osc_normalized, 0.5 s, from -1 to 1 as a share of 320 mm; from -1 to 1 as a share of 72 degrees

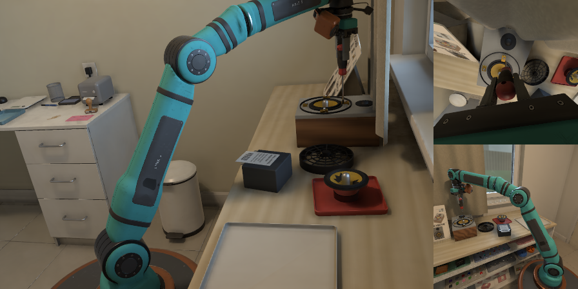R 663 594 294, 0 0 -100, 53 -85 0, 31. Camera 740 -870 641, -33 86 -39, 94 30 -13

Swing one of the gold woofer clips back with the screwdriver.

[0.007, 0.007, 0.041, 0.000, 0.000, 0.000, 0.61]
